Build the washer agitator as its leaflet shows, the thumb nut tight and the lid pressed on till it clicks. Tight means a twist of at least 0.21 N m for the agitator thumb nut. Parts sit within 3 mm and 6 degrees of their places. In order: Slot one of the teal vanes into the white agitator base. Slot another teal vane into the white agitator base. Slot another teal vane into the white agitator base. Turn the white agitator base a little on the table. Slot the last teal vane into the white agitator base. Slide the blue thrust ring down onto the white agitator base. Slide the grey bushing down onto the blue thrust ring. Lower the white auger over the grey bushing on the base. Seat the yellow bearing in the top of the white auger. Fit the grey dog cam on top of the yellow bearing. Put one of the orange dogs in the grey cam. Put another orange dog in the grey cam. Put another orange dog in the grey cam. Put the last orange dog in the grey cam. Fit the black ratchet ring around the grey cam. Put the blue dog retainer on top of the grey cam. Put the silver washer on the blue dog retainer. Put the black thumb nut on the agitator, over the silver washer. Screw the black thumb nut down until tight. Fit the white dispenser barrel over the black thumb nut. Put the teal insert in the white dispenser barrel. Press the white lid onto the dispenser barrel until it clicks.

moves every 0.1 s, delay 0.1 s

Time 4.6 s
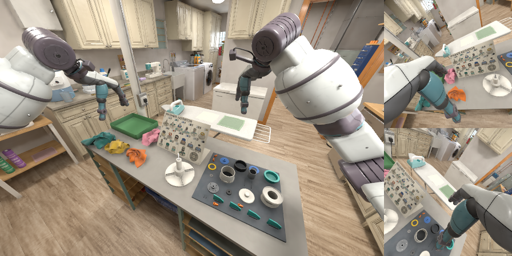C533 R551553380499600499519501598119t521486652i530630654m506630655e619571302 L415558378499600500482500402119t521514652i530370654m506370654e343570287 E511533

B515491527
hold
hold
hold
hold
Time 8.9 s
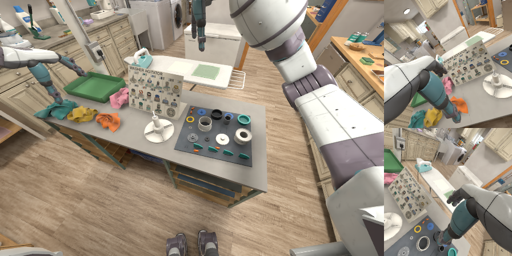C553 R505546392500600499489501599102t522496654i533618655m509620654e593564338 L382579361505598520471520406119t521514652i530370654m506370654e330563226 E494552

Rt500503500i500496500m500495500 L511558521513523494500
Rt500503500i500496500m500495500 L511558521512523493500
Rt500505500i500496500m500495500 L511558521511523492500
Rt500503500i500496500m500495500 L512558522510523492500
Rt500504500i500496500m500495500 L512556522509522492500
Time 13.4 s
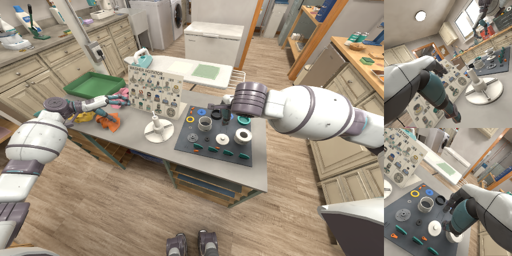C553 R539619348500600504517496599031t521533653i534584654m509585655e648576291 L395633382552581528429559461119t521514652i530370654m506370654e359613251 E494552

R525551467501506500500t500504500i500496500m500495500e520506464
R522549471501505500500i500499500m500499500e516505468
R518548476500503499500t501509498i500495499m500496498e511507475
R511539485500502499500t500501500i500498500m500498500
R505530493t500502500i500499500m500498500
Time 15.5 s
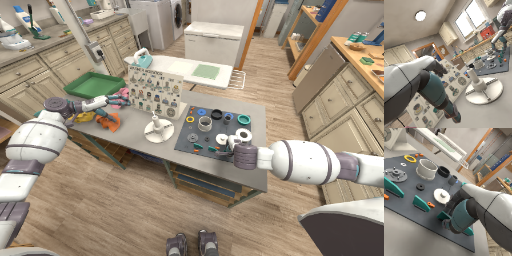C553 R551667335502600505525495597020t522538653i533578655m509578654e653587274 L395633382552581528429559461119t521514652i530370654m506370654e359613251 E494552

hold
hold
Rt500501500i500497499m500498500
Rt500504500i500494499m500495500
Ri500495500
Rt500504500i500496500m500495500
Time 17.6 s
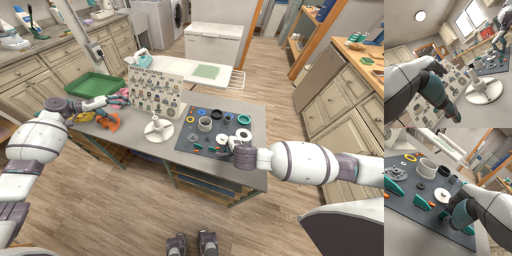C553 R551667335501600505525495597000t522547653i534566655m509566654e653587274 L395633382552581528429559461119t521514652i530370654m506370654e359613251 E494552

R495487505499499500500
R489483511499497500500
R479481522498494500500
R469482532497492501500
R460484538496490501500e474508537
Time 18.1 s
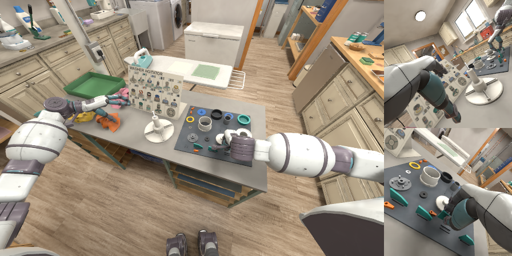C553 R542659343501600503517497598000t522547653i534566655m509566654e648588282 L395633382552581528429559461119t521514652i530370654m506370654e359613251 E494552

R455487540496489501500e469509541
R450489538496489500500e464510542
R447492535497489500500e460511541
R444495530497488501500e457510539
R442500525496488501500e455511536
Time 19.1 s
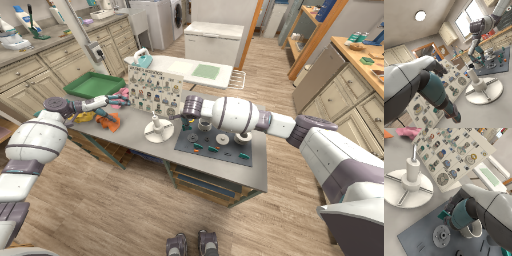C553 R484654374504599487475513596000t522547653i534566655m509566654e601597321 L395633382552581528429559461119t521514652i530370654m506370654e359613251 E494552

R444501529497487500500e447496525
R450504528497489499500e449496520
R457508524498491499500e455497515
R470514517499493500500
R483516511499495501500
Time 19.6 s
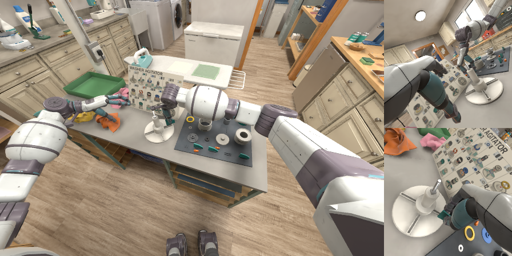C553 R460657386509598483458519589000t522547653i534566655m509566654e576595331 L395633382552581528429559461119t521514652i530370654m506370654e359613251 E494552

R494514505500498501500
R499510501
R501506500
hold
hold
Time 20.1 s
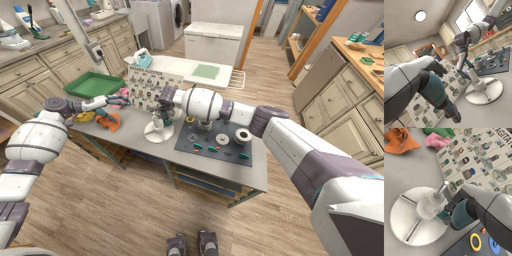C553 R458661388509598483456519588000t522547653i534566655m509566654e573597331 L395633382552581528429559461119t521514652i530370654m506370654e359613251 E494552

hold
hold
R499502499501500501500
R497503499502501501500
R496504499503501502500
R496504499503501502500t503521492i497488495
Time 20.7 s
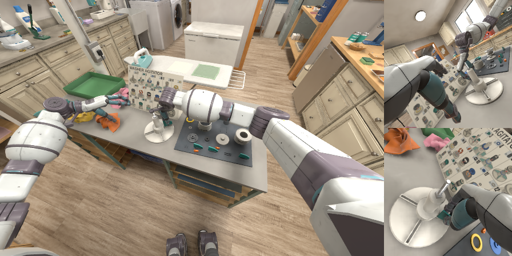C553 R457662388507599485456516589000t522547653i534566655m509566654e573598330 L395633382552581528429559461119t521514652i530370654m506370654e359613251 E494552

R498505499
R499504500
R499502501
R499501502
R499501502
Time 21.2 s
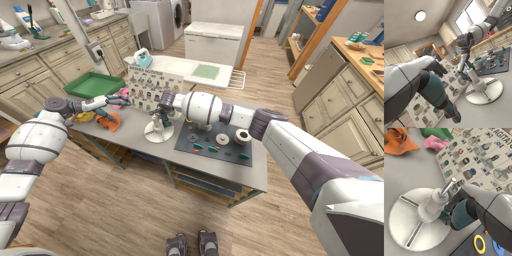C553 R456664388506599487457514589000t522547653i534566655m509566654e573599330 L395633382552581528429559461119t521514652i530370654m506370654e359613251 E494552

R499501502501500500500
R501501499506500503500
R503501496512500506500
R504503493515500508500e524513486
R504504492514500507500
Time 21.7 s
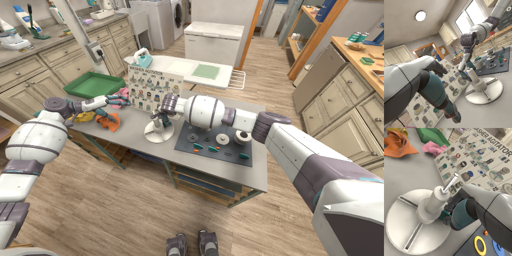C553 R456665388499600500456499590000t522547653i534566655m509566655e579603326 L395633382552581528429559461119t521514652i530370654m506370654e359613251 E494552

R503504494509500505500
R502506497
hold
hold
hold
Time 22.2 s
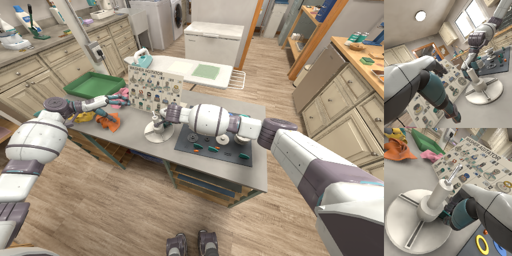C553 R457667386495600508456490589000t522547653i534566655m509566654e583606323 L395633382552581528429559461119t521514652i530370654m506370654e359613251 E494552

hold
hold
Rt502511497i499494498m499495498
R500499500t500499500i500499500m500499500
Ri500501500m500501500
hold
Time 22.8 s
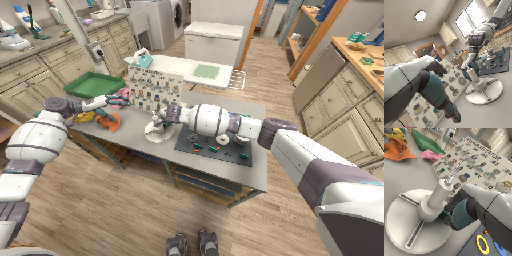C553 R457666386495600508456490589001t522546653i534566655m509567655e583606323 L395633382552581528429559461119t521514652i530370654m506370654e359613251 E494552

Rt500500499i500501500m500501500
Ri500501500m500501500
Rt500496500i500506500m500506500
Rt500492500i500510499m500510499
R500497500t500494501i500508500m500508500
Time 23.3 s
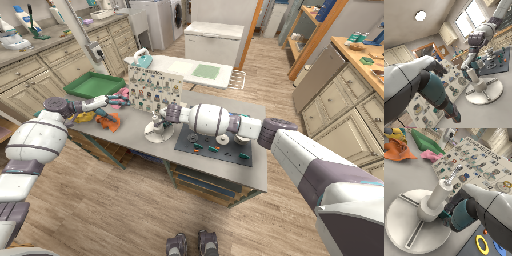C553 R457666386495600508456490590008t521542653i534571655m509571655e583606323 L395633382552581528429559461119t521514652i530370654m506370654e359613251 E494552

R500492499500499500500t500497501m500504500
R503485498500497500500t500501500
R508481495500493500500t500502500
R516479491500485499500
R523481486500478499500e539471503
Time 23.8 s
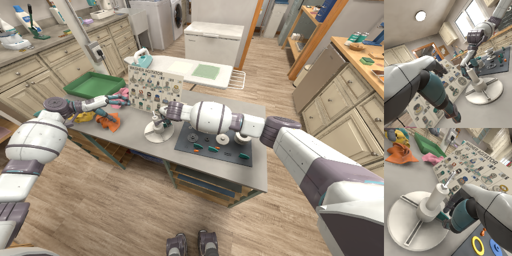C553 R459660385494600508450490586018t521539653i534577655m509577655e589601324 L395633382552581528429559461119t521514652i530370654m506370654e359613251 E494552

R530485483499472500500e546464501
R533490480498468500500e547461498
R534492479498467500500e542459498
R533493479498468500500
R532493480498469500500
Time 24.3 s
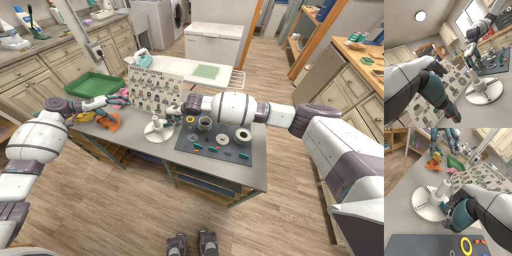C553 R475654375493600505413491549018t521539653i534577655m509577655e611581323 L395633382552581528429559461119t521514652i530370654m506370654e359614251 E494552

R530492482498470500500e522466499
R530493482498470499500t500499500e517475498
R530493482498470499500
R532494480498469499500
R533492480499468499500
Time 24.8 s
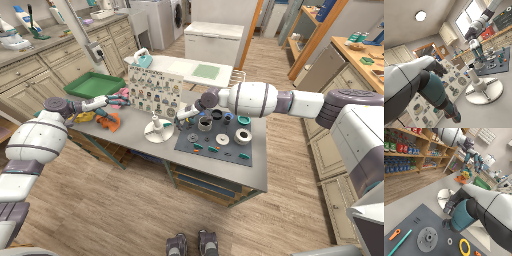C553 R491650364493600500400493497018t521538653i534577655m509577655e621572320 L395633382552581528429559461119t521514652i530370654m506370654e359613251 E494552

R534492480499467499500i500501500m500501500
R534493479499466499500e504497498
R534493479499466499500e502494500
R533492479499466498500e500493502
R533492479499466498500e499493503
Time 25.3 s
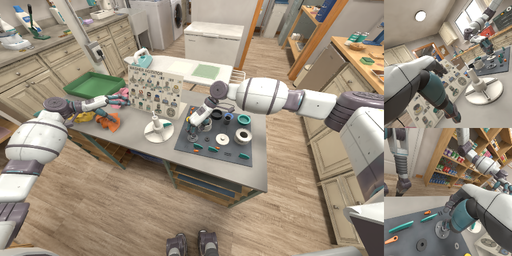C553 R509645353494600498420493441019t521538653i534578655m509578655e625570318 L395633382552581528429559461119t521514652i530370654m506370654e359613251 E494552

R534493479499466498500e500493503
R533496480499468498500e500494502
R529502481499471498500e499496502
R523510485499476498500
R516517490500483498500
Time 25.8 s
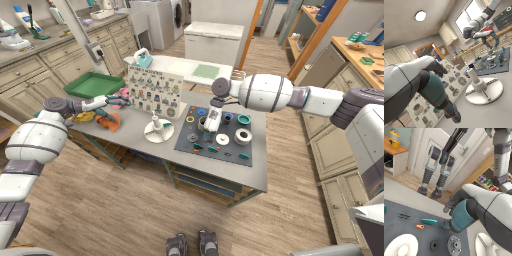C553 R525644343497600495464494407019t521538653i534578655m509578655e626568318 L395633382552581528429559461119t521514652i530370654m506370654e359613251 E494552

R510519494500490498500
R504515497
R501509500
hold
hold
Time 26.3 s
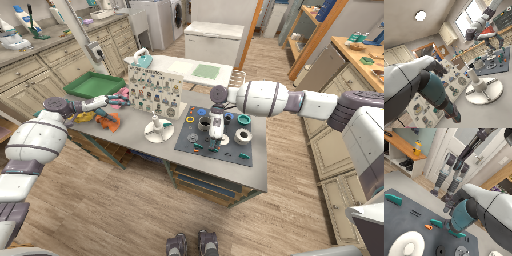C553 R529651341499600495475495403019t521538653i534578655m509578655e625570318 L395633382552581528429559461119t521514652i530370654m506370654e359613251 E494552

hold
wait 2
R500505500
R500512499
R499521499
R499526499e495509501
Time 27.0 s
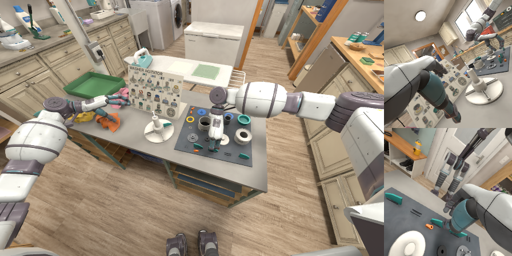C553 R529654340499600495475495403019t521538653i534578655m509578655e624573318 L395633382552581528429559461119t521514652i530370654m506370654e359613251 E494552

R499527500e494509501
R500524500e495509500
R500517500e497507499
R500511500e498504500
R500505500
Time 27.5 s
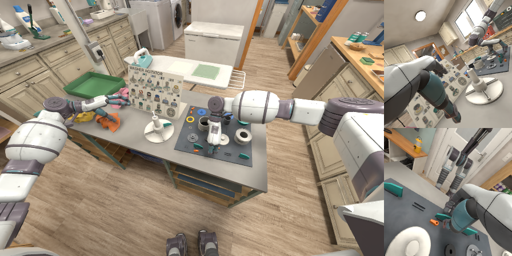C553 R529666340499600495475495403019t521538653i534578655m509578655e622577318 L395633382552581528429559461119t521514652i530370654m506370654e359613251 E494552

hold
hold
Rt500504500i500496500m500496500
Rt500505500i500494500m500495500
Rt500505500i500494500m500495500
Rt500505500i500494500m500494500
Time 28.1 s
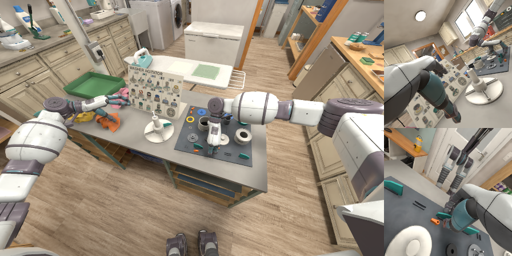C553 R529667340499600495475495403012t521542653i534574655m509574655e622577318 L395633382552581528429559461119t521514652i530370654m506370654e359613251 E494552

Rt500504500i500494500m500495500
Rt500504500i500494500m500494500
Rt500505500i500495500m500494500
Rt500505498i499497498m500498498
Rt501514495i498494497m499495497
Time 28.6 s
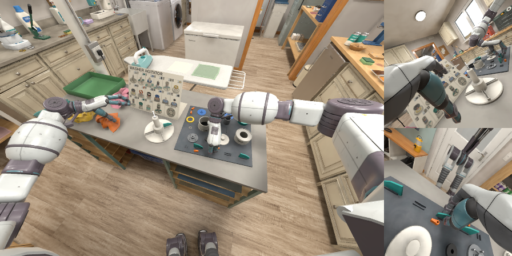C553 R529667340499600495475495403002t521545654i534567656m509568656e622577318 L395633382552581528429559461119t521514652i530370654m506370654e359613251 E494552

Rt503522491i497490495m499492494
Rt503523491i497489496m499490495
Ri497488496m499489495
Ri498488495
hold
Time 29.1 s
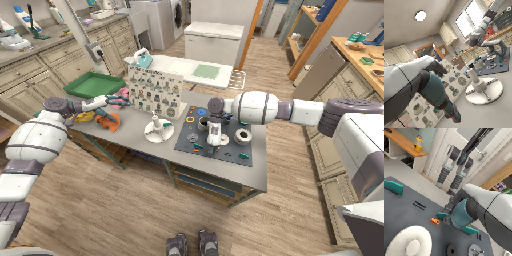C553 R529667340499600495475495403000t521548653i533567655m509568654e622577318 L395633382552581528429559461119t521514652i530370654m506370654e359613251 E494552

hold
R500497500
R499492500
R495485501500503500500
R489479502501508500500
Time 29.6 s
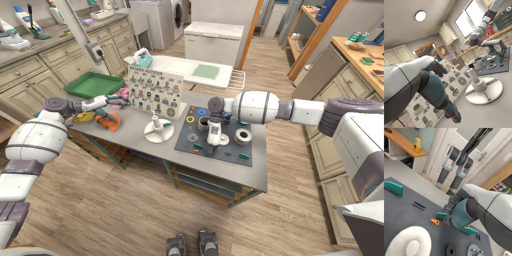C553 R528665340499600495475495403000t521548653i534567654m509568654e622576318 L395633382552581528429559461119t521514652i530370654m506370654e359613251 E494552

R478475505501516500500
R468473506502522499500e500492503
R460475507502527499500e497492505
R454477509503531499500e496494506
R450481508503533499500e492496507
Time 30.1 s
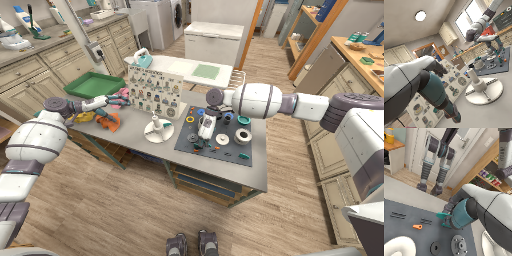C553 R513652343500600499442499419000t521548653i534567654m509568654e621572320 L395633382552581528429559461119t521514652i530370654m506370654e359614251 E494552

R448483508502533499500e488496509
R446485508502533499500e484495512
R444490507502533499500e479496515
R442494506502532499500e473496518
R441495507502532499500
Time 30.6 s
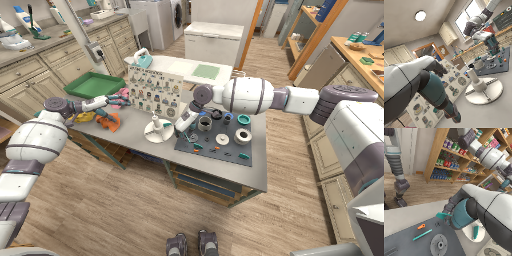C553 R485645348506600500406506466000t521548653i534567654m509568654e610569328 L395633382552581528429559461119t521514652i530370654m506370654e359613251 E494552

R441499507502532498500
R441502508502532498500
R444504512501533498500
R448506517501533498500
R453508521501533498500e450513511
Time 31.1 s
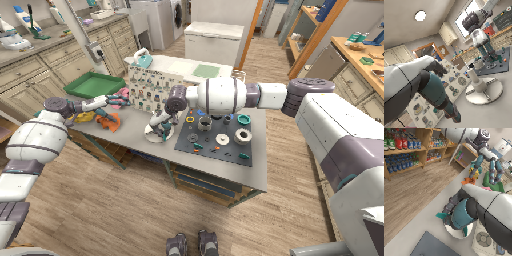C553 R456645353511599496403512523000t521548653i534567654m509568654e586573338 L395633382552581528429559461119t521514652i530370654m506370654e359613251 E494552

R457509525500533498500e450513508
R461511528500533498500e450514505
R464513529500533497500e449514502
R468516528500531498500e451515500
R472519526500527498500e456514497
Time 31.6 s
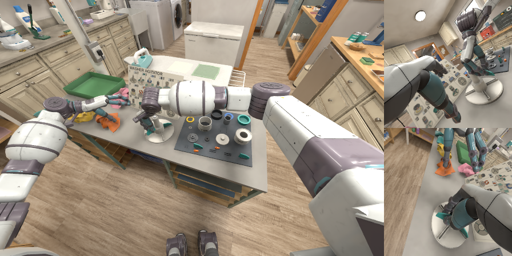C553 R435650366511598486434518573000t521548653i534567654m509568654e559580340 L395633382552581528429559461119t521514652i530370654m506370654e359613251 E494552

R480522520500520499500e465514496
R487521513501513499500
R495518507501507499500
R498512502
hold
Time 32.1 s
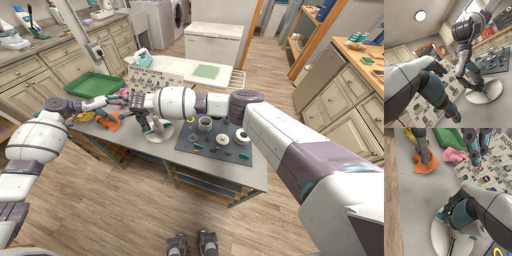C553 R427660373509598482456520588000t521548653i534567654m509568654e548585338 L395633382552581528429559461119t521514652i530370654m506370654e359613251 E494552

hold
hold
R500501500
hold
hold
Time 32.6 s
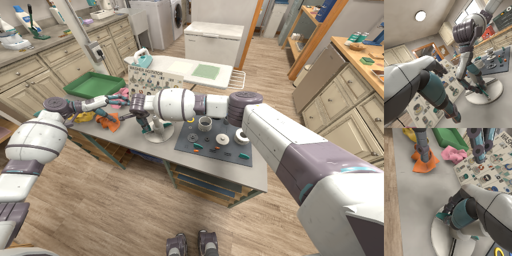C553 R427661373509598483456519588000t521548653i534567654m509568654e548585338 L395633382552581528429559461119t521514652i530370654m506370654e359613251 E494552

hold
R503503501501501501500
R506506502502502501500
R507508503503503500500
R506506503503503500500
R504505502
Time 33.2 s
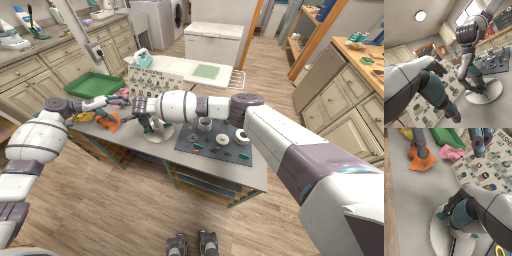C553 R429663374507599486459516590000t521548653i534567654m509568654e550587337 L395633382552581528429559461119t521514652i530370654m506370654e359613251 E494552

R501505501
R500503501
R499502502
R499502502
R499502502501500501500
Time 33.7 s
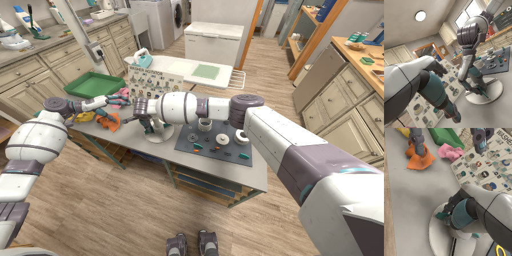C553 R429665375507599486459516590000t521548653i534567654m509568654e550588337 L395633382552581528429559461119t521514652i530370654m506370654e359613251 E494552

R501501499506500503500
R503502496512500506500e517506497
R504503494515500508500e520509496
R504504494515500507500
R502505495509500505500t503521492m499488494
